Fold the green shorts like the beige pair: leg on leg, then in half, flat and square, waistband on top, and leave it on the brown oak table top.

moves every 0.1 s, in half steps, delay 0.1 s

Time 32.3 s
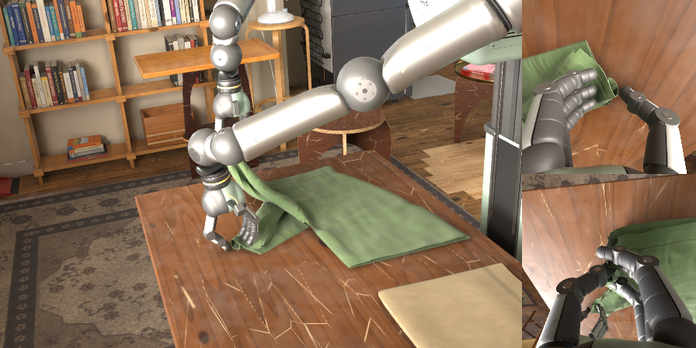C524 R472647632500600500596500528000t500500640i523494640m500516648r477497641e506529682 L471675562516599507411517459029t500522643i523476646m500475646r477475646e540583538

L512498499i500504500
L512498499t500495499i500504500m500504500r500504500
L510496500t500495499i500504499m500504499r500504499
L510496500m500504500
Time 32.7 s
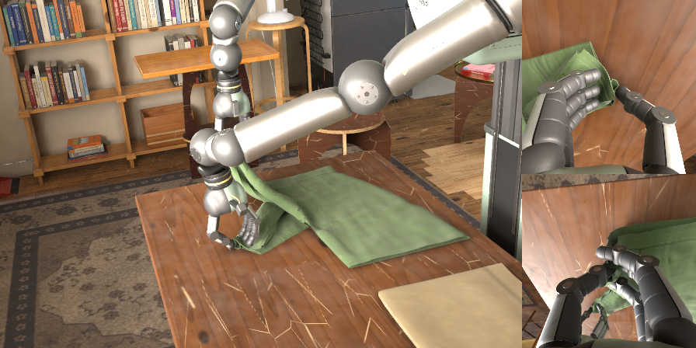C524 R472647632500600500596500528000t500500640i523494640m500516648r477497641e506529682 L472675563516598507411517459019t500517642i523481646m500480645r477480646e541585538

L510498500t500496500i500503500r500503500
L510498500t500497500m500503500
L510496500t500497500i500503500r500503500
Lt500497500i500503500m500503500r500503500
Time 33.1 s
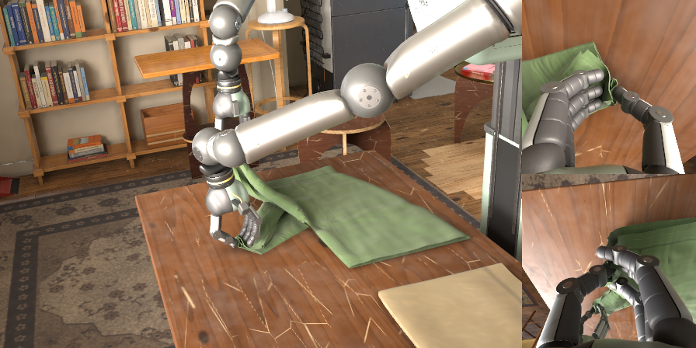C524 R472647632500600500596500528000t500500640i523494640m500516648r477497641e506529682 L473675563516598507411517459011t500513642i523485645m500484645r477484645e542587538

L508498501m500503500r500503500
L508496501t500497500i500502500m500503500
L510496500i500503500m500503500r500503500
L510498500t500497499
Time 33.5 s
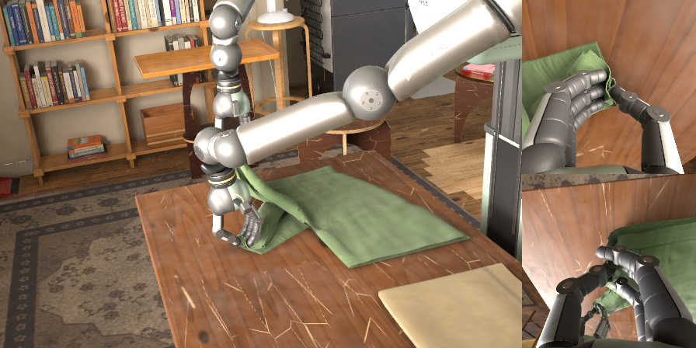C524 R472647632500600500596500528000t500500640i523494640m500516648r477497641e506529682 L474674563516598507410517459005t500510642i523488645m500487645r477487645e543588538

Lt500497499i500502500m500502500r500502500
Li500502500m500502500r500502500
Lm500502500
Lt500497500i500502500m500503500r500502500
hold
Lt500497499
Lt500496499i500502500m500504499r500502500
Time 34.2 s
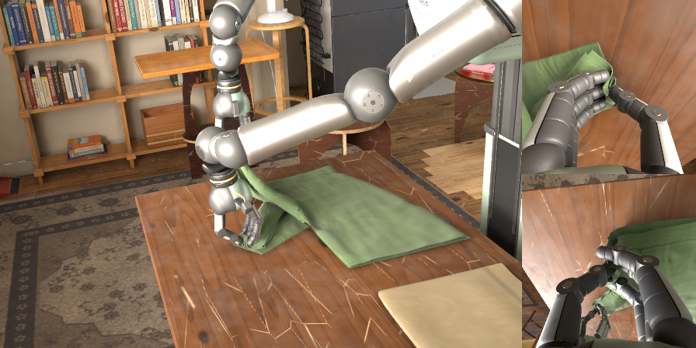C524 R472647632500600500596500528000t500500640i523494640m500516648r477497641e506529682 L475674564516598507410517459001t500508642i523492645m500489646r477491646e544589538

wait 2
Lt500495498i500502499r500503499
L504496499501500502500m500505498
L504490499499502506500
L508484497495502511500m500505499
L506480495493502515500i500501500
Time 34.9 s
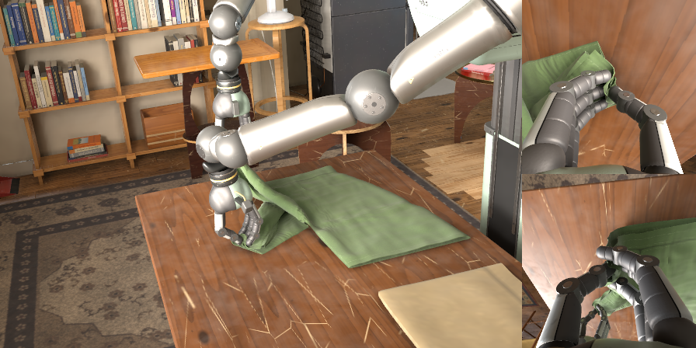C524 R472647632500600500596500528000t500500640i523494640m500516648r477497641e506529682 L475674564514599507410516459001t500508643i523493645m500489646r477492645e545590538

L507480493493502515500
L507482490494502516500
L507486490494504516500i500501500
L507490490495504514500
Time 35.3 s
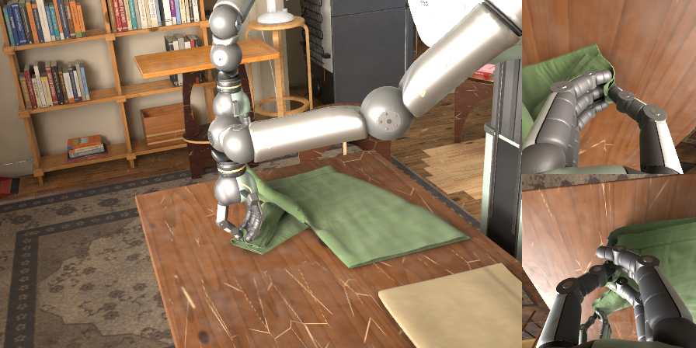C524 R472647632500600500596500528000t500500640i523494640m500516648r477497641e506529682 L475670562503600502408503460001t500507643i523494645m500489647r477493645e552599537

L506492491495502511500m500506498
hold
hold
hold
